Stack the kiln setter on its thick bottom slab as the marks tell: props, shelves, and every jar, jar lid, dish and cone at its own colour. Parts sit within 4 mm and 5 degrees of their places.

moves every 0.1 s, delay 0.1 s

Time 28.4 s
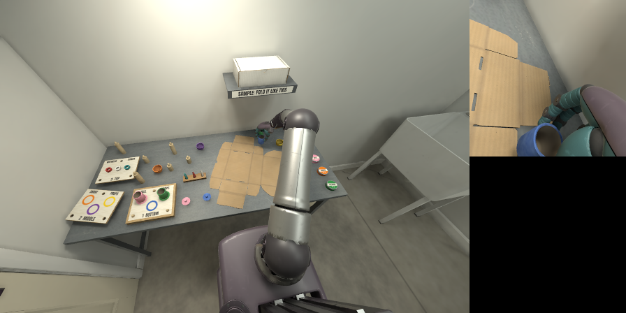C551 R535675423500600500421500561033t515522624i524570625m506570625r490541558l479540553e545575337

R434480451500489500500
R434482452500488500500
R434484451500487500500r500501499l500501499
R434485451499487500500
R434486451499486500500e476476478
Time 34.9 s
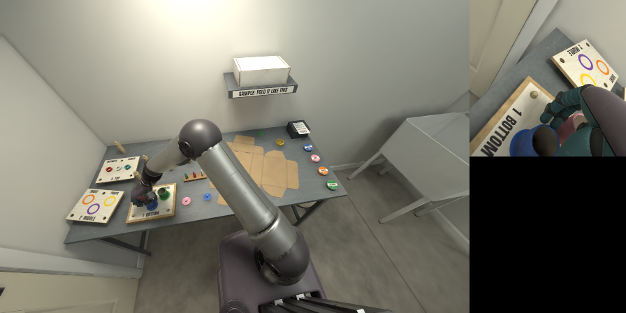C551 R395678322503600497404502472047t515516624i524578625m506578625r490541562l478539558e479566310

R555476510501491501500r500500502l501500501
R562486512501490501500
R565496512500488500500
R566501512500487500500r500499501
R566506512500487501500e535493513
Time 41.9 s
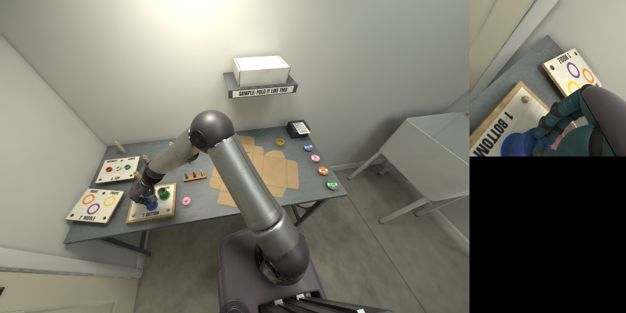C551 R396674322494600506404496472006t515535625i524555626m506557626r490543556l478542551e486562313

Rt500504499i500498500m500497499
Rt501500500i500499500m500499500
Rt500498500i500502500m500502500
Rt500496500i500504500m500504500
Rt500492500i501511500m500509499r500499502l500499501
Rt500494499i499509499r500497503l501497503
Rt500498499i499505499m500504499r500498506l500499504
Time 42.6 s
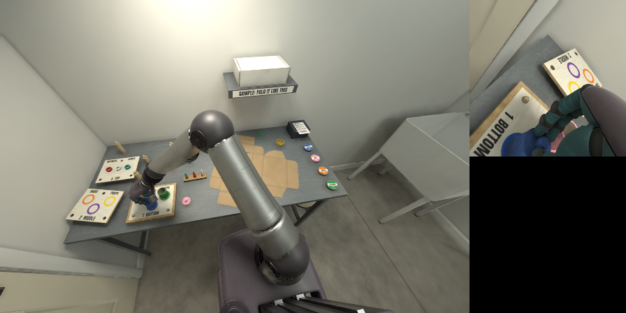C551 R396674322494600506404496472020t515528625i525563626m506564626r490542557l478541552e486562313

Rt500501500i499501500r500499504l500499503
Rm500499500
Rr500500502l500500503
R504493500e499495494
R508483501500499500500r500500502l501501503e504488491
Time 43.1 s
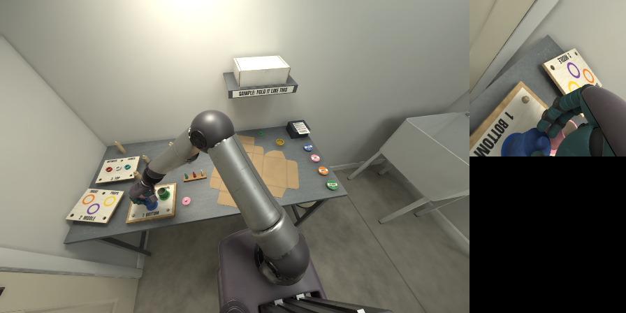C551 R396674322494600506404496472022t516528625i524566626m506566625r490540562l478539556e486562313

R520477503500496499500r500500502l501500502
R536478507499493499500r500500502
R551485510499490498500r500500502
R559492512498488498500
R561502512498486497500
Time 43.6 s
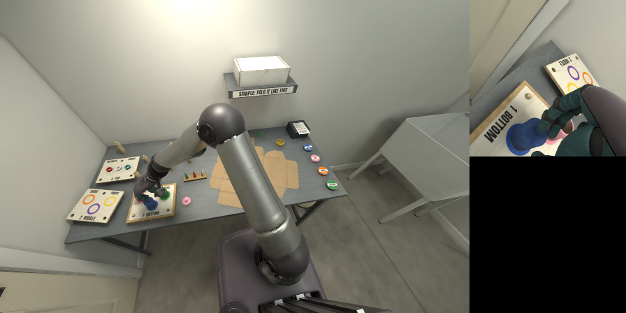C551 R405668324495600505406497466022t516528625i524566626m506566625r490540565l479540559e493556312

R560511511498485497500
R555522510498485497500e519507518
R548533509498486497500
R536540507498489497500
R523541503499491498500
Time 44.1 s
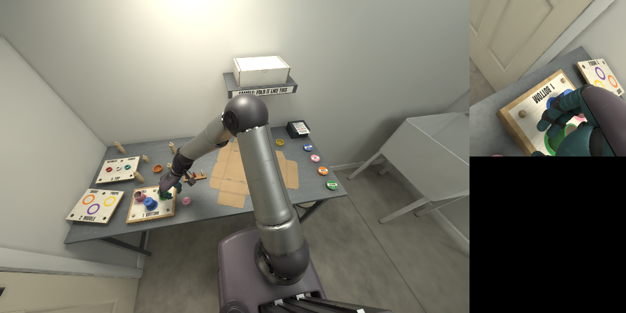C551 R430675329498600501416499446022t516528625i524566626m506566625r490540566l479540559e505559321

R512532501
R505518500500497499500
hold
R501500499
hold
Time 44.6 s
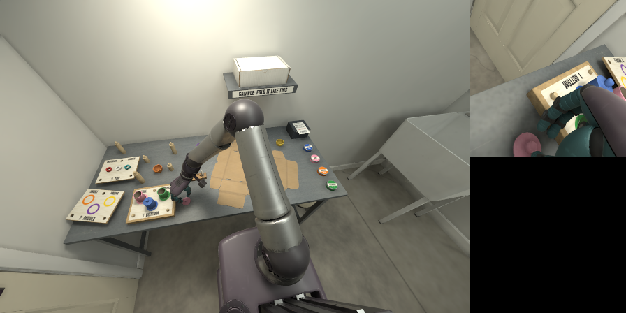C551 R435685330500600500420500440022t516528625i524566626m506566625r490540566l479540559e504564326

hold
R501506499
R501513499
R501518499500500501500
R501517500
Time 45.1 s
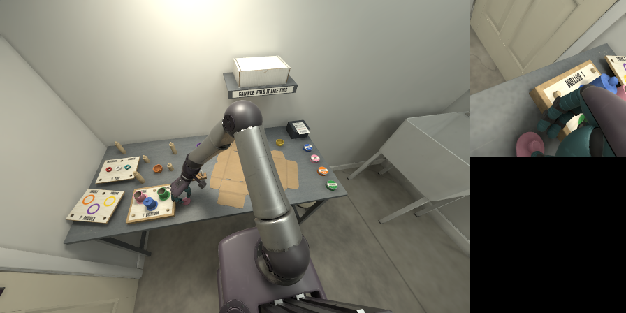C551 R435688330500600500420500440022t516528625i524566626m506566625r490540566l479540559e503565327

R502511499
R501505500
R501501499
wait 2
Rt499505500i500494500m500495500
hold
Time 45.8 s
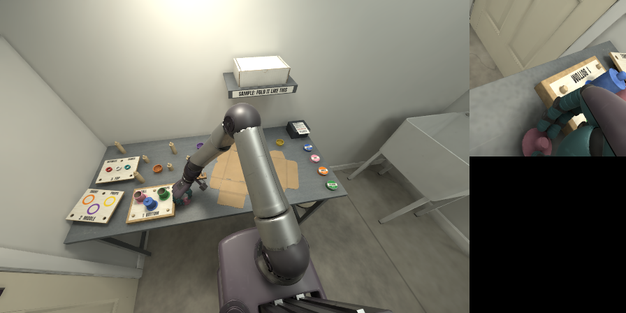C551 R435692330500600500420500440022t516528625i524566626m506566625r490540566l479540559e503569330

Rt500505500i500494500m500495500
Rt500505500i500494500m500495500
Rt500505500i500494500m500495500
Rt500500499i500493500m500497500
Rt501505498i499497498m500498498
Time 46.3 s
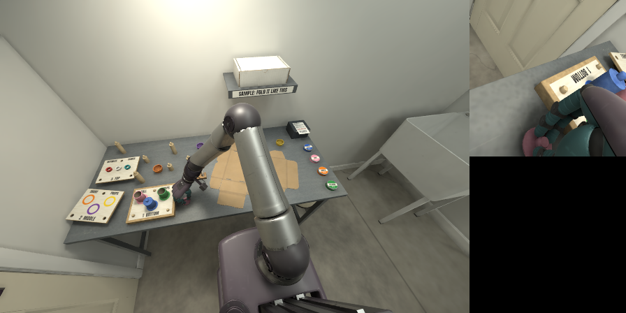C551 R435692330500600500420500440009t515534625i524557626m506559626r490540566l479540559e503569330

Rt501510497i499497498m500497498r500501498l500500498
Rt501513496i499498498m500497498r500500497
Rt501509498r500500497l501500497
R500491499500501500500r500500497
R499477499500502500500r500500497l501501498
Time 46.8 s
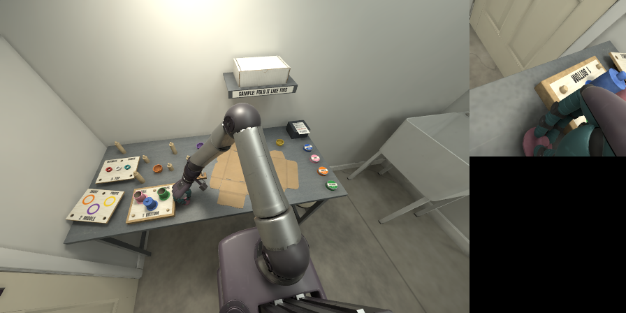C551 R435692330500600500420500440007t515536624i524557626m507559625r490540563l479540556e503569329

R491461500500506500500i499496498m499495498r500500497l500500498
R479451500500510500500e496469470
R464449500500515500500t501508497r500501497l500500498
R452453500500518500500
R444460500500520500500r500501498l500501498
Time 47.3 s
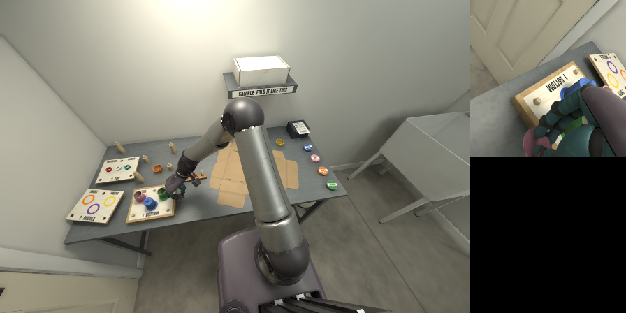C551 R429677330500600500414500449007t515536624i524556625m506558625r490540559l479540554e502559321

R439466500500521500500i499495499r500501498l500501498
R435473500500521500500t500509498
R433479500500521500500r499501499l500501499
R432488500501520501500t501510497m500495498r499501499
R432496500501519501500t501511497i499495498e450519473
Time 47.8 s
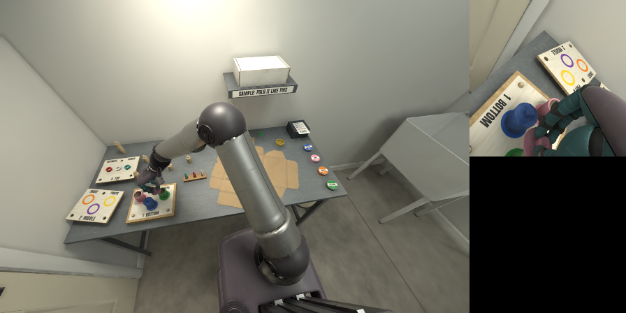C551 R403664331501600499403501476006t515536624i524556626m506558625r490542556l478541551e490556309

R441508500501516501500r500501500
R456520499500512500500
R475523500501508500500m500494497
R490516500
R498506500501502501500
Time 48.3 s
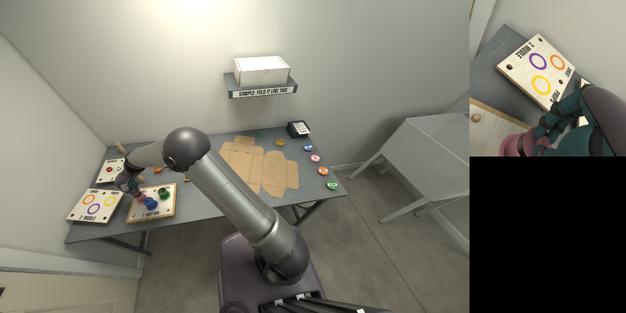C551 R380668331501600500400501498006t515536624i524556625m506558625r490543556l478542551e472566301

hold
hold
hold
R503505498503500504500
R505510497505500506500
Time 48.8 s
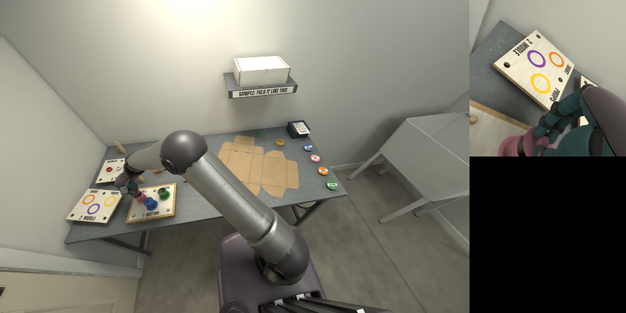C551 R379669331500600500400500499006t515536624i524556625m506558625r490543556l478542551e472567301

R505514497505500506500
R504513499
R502509499
hold
hold
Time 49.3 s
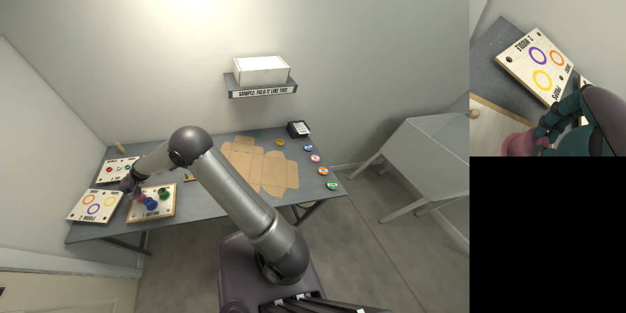C551 R380675331494600505400494499006t515536624i524556625m506558625r490543556l478542551e474568306

hold
Rt500505498i499497499m500497499
Rt501500500i500499500m500499500
Rt500498500i500502500m500502500
Rt500496500i500504500m500504500
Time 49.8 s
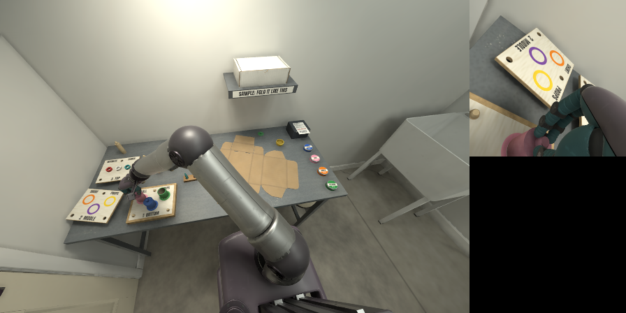C551 R380675331494600505400494499008t515535625i524557626m506559626r490543556l478542551e474568306

Rt500493500i500509500m500508500r500499502l500499501
Ri500508500r500500504l501497503
Rt500497500i500505500m500503500r500499504l500499504
Rr500497504l500499503
Ri499500500m500499500r500498504l500501504
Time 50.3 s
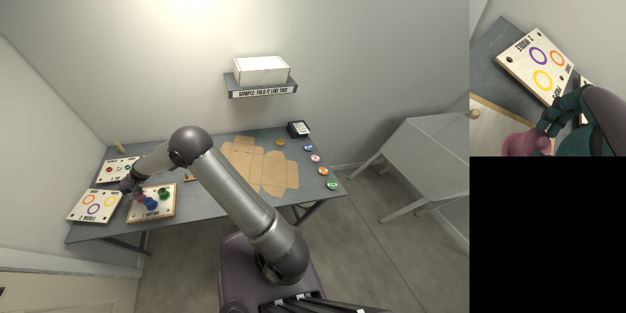C551 R380675331494600505400494499023t515528625i524566626m506566625r490541561l478540555e474568306

Rr500498503
R504493502500501500500r500500502
R510482506500502500500r500500502l500500501
R524475516500504500500
R542475530500507500500r500500502
